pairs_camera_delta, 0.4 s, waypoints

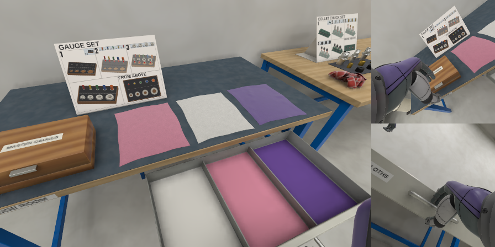R 303 370 443, -31 -20 93, -16 -95 -25, 43, tips 15 17 124, 21 76 126, 4 76 125, -12 76 122. L -349 29 258, 0 75 66, 35 62 -71, 44, tips 15 -17 124, 21 -76 125, 4 -76 125, -12 -78 122. Base. Head -20 41. Camera 1295, 0 -75 -66

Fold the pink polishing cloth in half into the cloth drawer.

R: position x=+1 y=+0 z=-9 grip=+1 thumb thumb_x=+0 thumb_y=-1 thumb_z=+0 index index_x=+0 index_y=+1 index_z=+0 middle middle_x=+0 middle_y=+1 middle_z=+0 ring ring_x=+0 ring_y=+1 ring_z=+0 | L: position x=+1 y=-1 z=+4 rotation rx=+0.0 ry=-0.1 rz=-0.2 grip=+1 thumb thumb_x=+0 thumb_y=+0 thumb_z=+0 index index_x=+0 index_y=+0 index_z=+0 ring ring_x=+0 ring_y=+0 ring_z=+0
